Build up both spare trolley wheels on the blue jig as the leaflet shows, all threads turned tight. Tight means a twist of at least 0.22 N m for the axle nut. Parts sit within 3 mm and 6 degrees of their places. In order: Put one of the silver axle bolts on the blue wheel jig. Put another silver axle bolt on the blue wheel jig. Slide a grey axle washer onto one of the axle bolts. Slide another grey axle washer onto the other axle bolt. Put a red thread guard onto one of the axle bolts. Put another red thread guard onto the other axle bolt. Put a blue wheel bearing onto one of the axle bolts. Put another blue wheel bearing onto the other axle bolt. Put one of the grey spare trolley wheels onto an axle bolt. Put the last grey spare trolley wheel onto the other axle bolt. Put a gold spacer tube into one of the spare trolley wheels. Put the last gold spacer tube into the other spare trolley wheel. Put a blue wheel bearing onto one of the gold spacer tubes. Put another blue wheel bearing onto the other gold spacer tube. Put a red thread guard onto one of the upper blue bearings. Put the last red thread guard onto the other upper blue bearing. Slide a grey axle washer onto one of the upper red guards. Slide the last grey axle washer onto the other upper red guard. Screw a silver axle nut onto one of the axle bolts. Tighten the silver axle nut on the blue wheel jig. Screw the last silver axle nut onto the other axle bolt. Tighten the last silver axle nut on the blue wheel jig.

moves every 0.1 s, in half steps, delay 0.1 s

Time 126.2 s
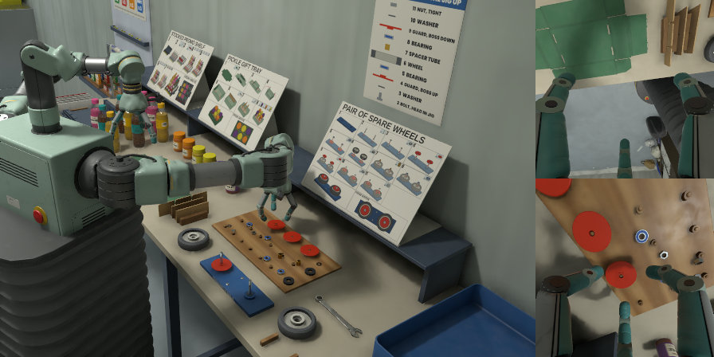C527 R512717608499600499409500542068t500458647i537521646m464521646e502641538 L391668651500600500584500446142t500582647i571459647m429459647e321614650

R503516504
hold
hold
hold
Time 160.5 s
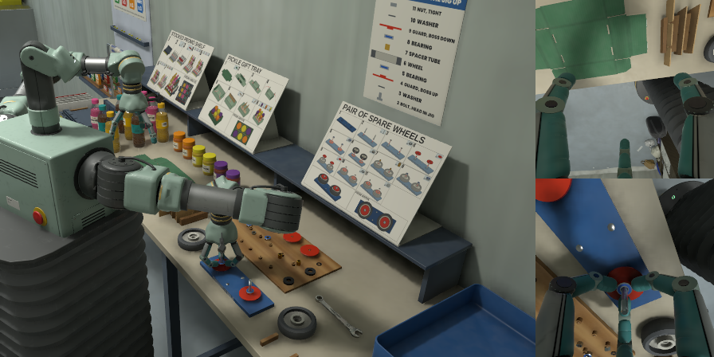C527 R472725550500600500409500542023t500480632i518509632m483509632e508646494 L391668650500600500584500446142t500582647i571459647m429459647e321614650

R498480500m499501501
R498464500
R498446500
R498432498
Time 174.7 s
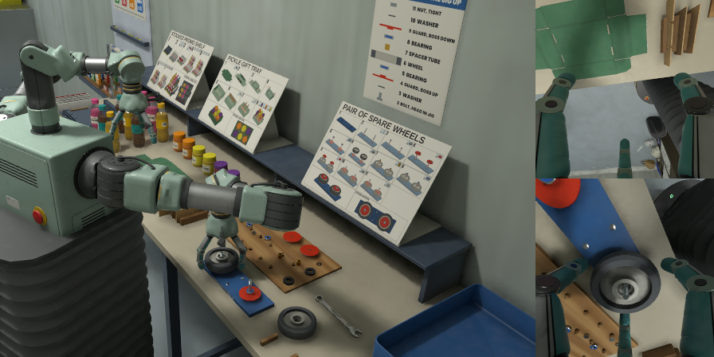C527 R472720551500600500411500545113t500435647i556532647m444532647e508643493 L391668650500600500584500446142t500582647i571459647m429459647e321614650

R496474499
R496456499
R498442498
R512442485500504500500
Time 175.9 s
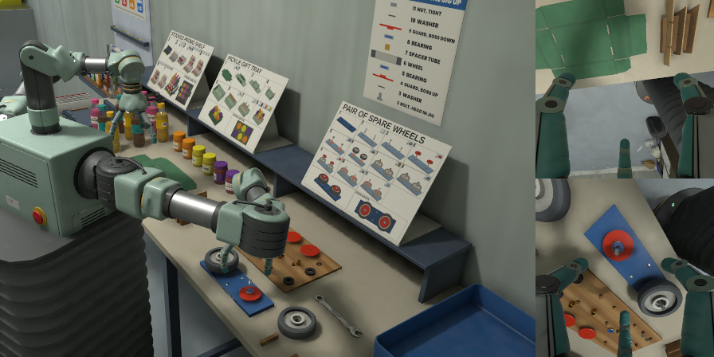C527 R493708528499600501417499555113t500435647i556532647m444532647e499637461 L391667650500600500584500446142t500582647i571459647m429459647e321614650

R578496411498512498500e451500429
R578496411498512498500e455504442
R578498411500512498500e458506448
R578506413500512500500
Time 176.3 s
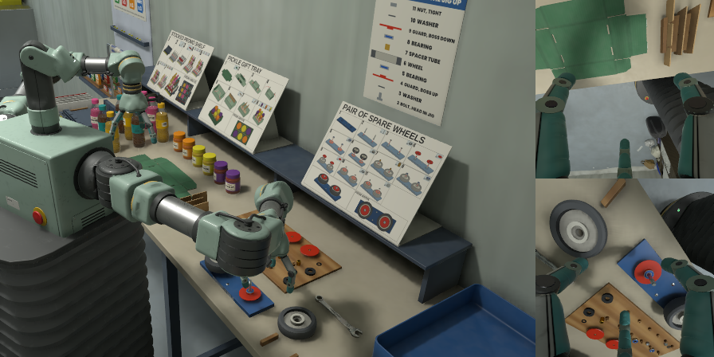C527 R508708512499600500421499561113t500435647i556532647m444532647e490637446 L391668650500600500584500446142t500582647i571459647m429459647e321614650

R576516415500510500500
R562530429498510500500
R547540448498512498500
R528542467498510498500
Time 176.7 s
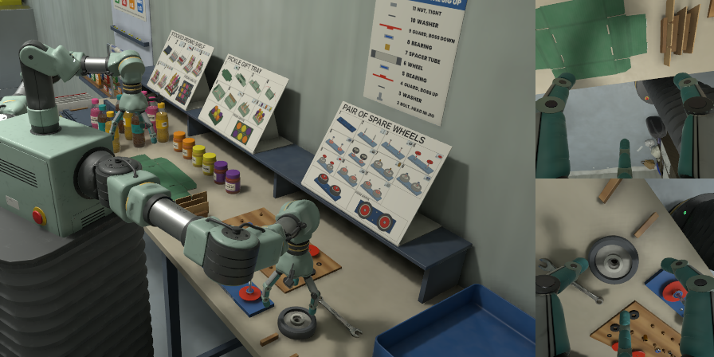C527 R521712498499600500425499566113t500435647i556532647m444532647e484637440 L391668650500600500584500446142t500582647i571459647m429459647e321614650

R515534480500510498500
R505518491
hold
R498498500
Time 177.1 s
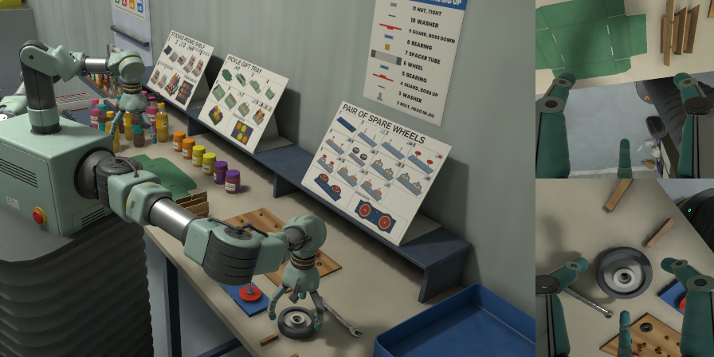C527 R524718494499600500429499571113t500435647i556532647m444532647e484638440 L391668650500600500584500446142t500582647i571459647m429459647e321614650

hold
hold
R498506502
R498514502
R498522502
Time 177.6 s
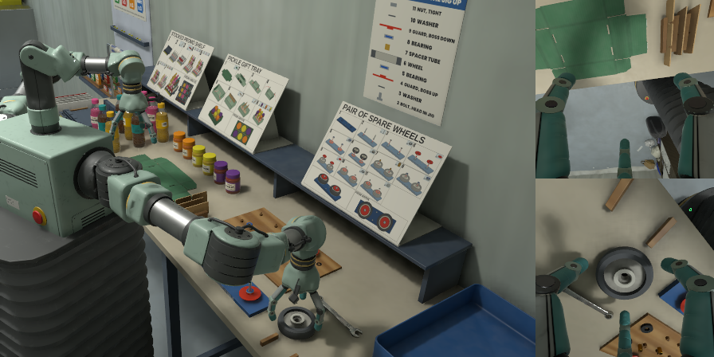C527 R524719495499600500429499570113t500435647i556532647m444532647e484638440 L391668650500600500584500446142t500582647i571459647m429459647e321614650

R498522500
R498524500
R498522500
R498516500e505506507
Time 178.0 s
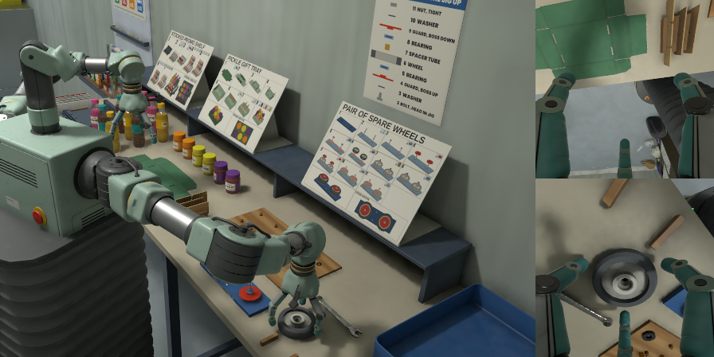C527 R524724495499600500429499570113t500435647i556532647m444532647e486638442 L391668650500600500584500446142t500582647i571459647m429459647e321614650

R496508499e505508507
R496502499500500498500
hold
hold
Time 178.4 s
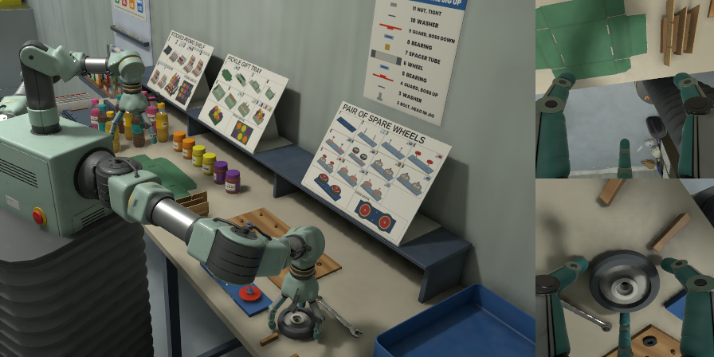C527 R524726495500600500429500570113t500435647i556532647m444532647e486639442 L391668650500600500584500446142t500582647i571459647m429459647e321614650

hold
Rt500505500i497498500m504498500
hold
hold
Rt500502500i497498500m504498500
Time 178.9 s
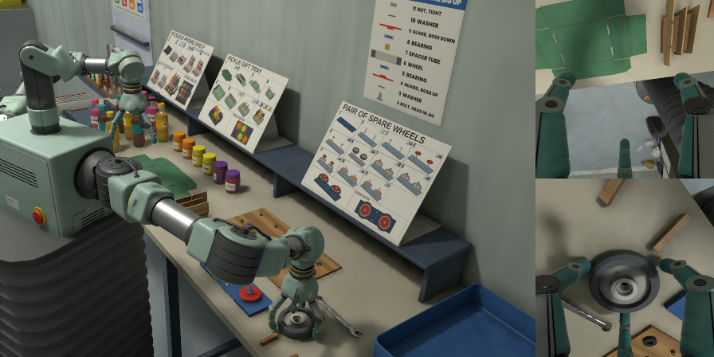C527 R524726495500600500429500570105t500440647i553531647m448531647e486639442 L391668650500600500584500446142t500582647i571459647m429459647e321614650

Ri497498500m504498500
Rt500502500i497498500m504498500
Rt500503500i497498500m504497500
Rt500503500i496498500m504497500
Rt500503500m499500500
Rt500499500i501500500m499500500
Rt500505500i492496500m508495500
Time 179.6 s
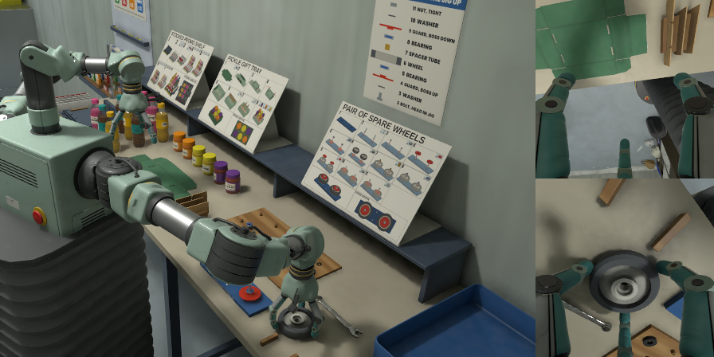C527 R524726495500600500429500570096t500444647i548528647m452528647e486639442 L391668650500600500584500446142t500582647i571459647m429459647e321614650

Rt500512499i483490498m518490498
Rt500518499i477486497m524486497
Ri478487497
R498492500
R498486500
R498476500
R498466500
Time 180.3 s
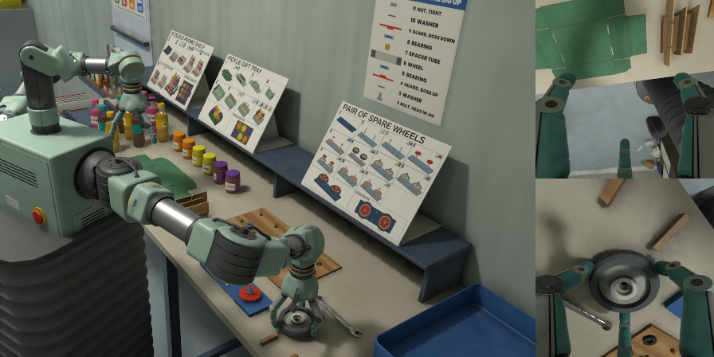C527 R524725495500600500429500571093t500444647i547527647m453527647e486639442 L391668650500600500584500446142t500582647i571459647m429459647e321614650

R496452499
R496436499
R482428512
R462424529
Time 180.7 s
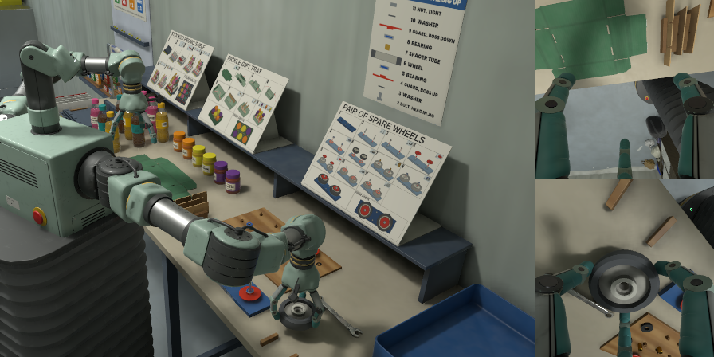C527 R524717495500600500429500570093t500444647i547527647m453527647e484638440 L391668650500600500584500446142t500582647i571459647m429459647e321614650

R435440550e503502506
R415464565
R405486574
R401498576
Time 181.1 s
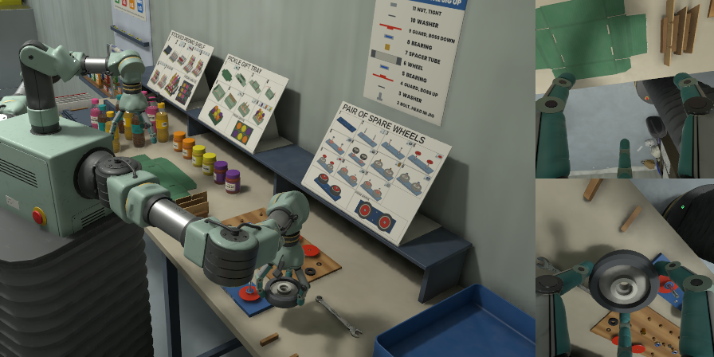C527 R513708504501600500429500570093t500444647i547527647m453527647e484638440 L391667650500600500584500446142t500582647i571459647m429459647e321614650

R410498571
R421498560
R442496545
R458498529
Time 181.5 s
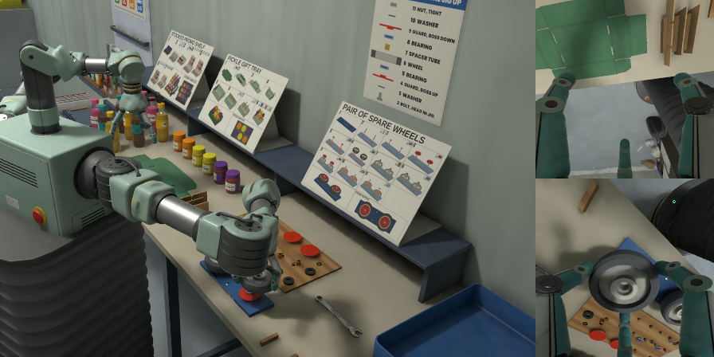C527 R497708517501600500429500571093t500444647i547527647m453527647e490637447 L391668650500600500584500446142t500582647i571459647m429459647e321614650

R476496517
R487496506
hold
hold
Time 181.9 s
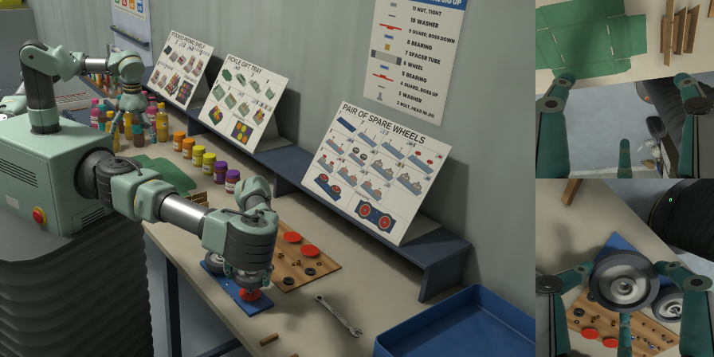C527 R493708520500600500429500571093t500444647i547527647m453527647e492637450 L391668650500600500584500446142t500582647i571459647m429459647e321614650

hold
R496498499
R496500501m521486497
R496502501
R496502501
R496504499
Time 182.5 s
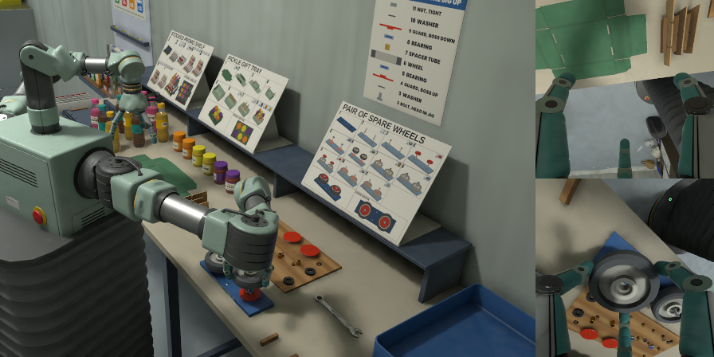C527 R493709520500600500429500570093t500444647i547527647m453527647e493637450 L391668650500600500584500446142t500582647i571459647m429459647e321614650

R496504499
R498504500
R498506500
R498508500
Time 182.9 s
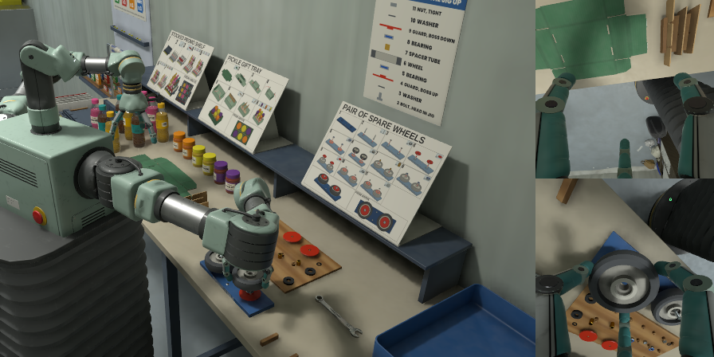C527 R493710520500600500429500570093t500444647i547527647m453527647e493637451 L391668650500600500584500446142t500582647i571459647m429459647e321614650

R496510497
R496510499
R496510499
R498508500
